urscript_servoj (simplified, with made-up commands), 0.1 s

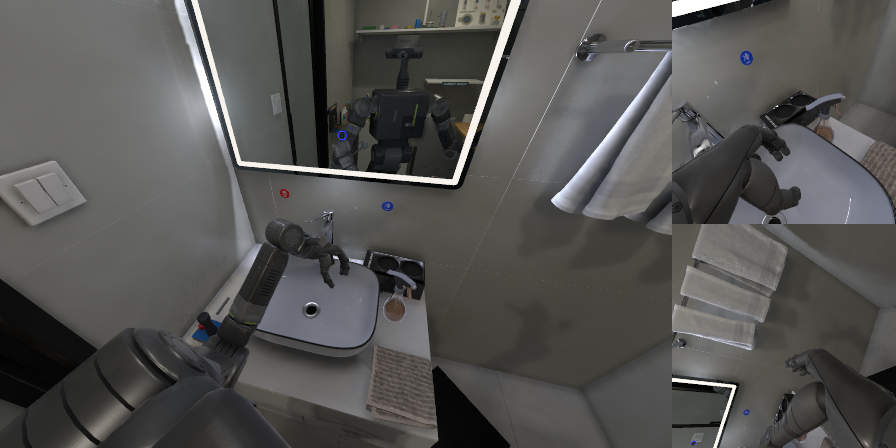R joints -6 32 45 121 93 -70 74, 385 -363 1127, 41 91 9, 85 -35 -39, 96, tips 15 -12 123, 21 106 124, 4 106 125, -13 107 122, -28 104 102. L joints 11 25 15 115 47 -95 13, 422 301 923, -7 -38 -92, -100 0 7, 46, tips 15 -17 124, 24 -77 125, 7 -77 126, -10 -41 66, -22 -39 59. Torso joints 333. Base. Head 35 36. Camera 69 50 1439, 65 47 -60, 58 -82 -1
right: servoj([-0.1053, 0.5562, 0.7896, 2.1050, 1.6289, -1.2148, 1.2890])
right: rq_move(0)
right: set_thumb([0.015, -0.012, 0.123])
right: set_index([0.021, 0.106, 0.124])
right: set_middle([0.004, 0.106, 0.125])
right: set_ring([-0.013, 0.107, 0.122])
right: set_little([-0.028, 0.104, 0.102])
left: servoj([0.1969, 0.4384, 0.2691, 2.0052, 0.8139, -1.6557, 0.2227])
left: rq_move(134)
left: set_thumb([0.015, -0.017, 0.124])
left: set_index([0.024, -0.077, 0.125])
left: set_middle([0.007, -0.077, 0.126])
left: set_ring([-0.010, -0.041, 0.066])
left: set_little([-0.022, -0.039, 0.059])
set_torso([0.333])
set_base([0.000, 0.000, 0.0000])
set_head([0.6168, 0.6277])

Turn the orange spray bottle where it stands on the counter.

right: servoj([-0.1050, 0.5562, 0.7895, 2.1041, 1.6295, -1.2150, 1.2879])
left: servoj([0.3499, 0.3884, 0.1444, 1.8729, 0.8351, -1.6217, 0.1941])
left: rq_move(135)
left: set_ring([-0.010, -0.041, 0.065])
set_base([0.000, 0.000, 0.0001])
set_head([0.6143, 0.6269])
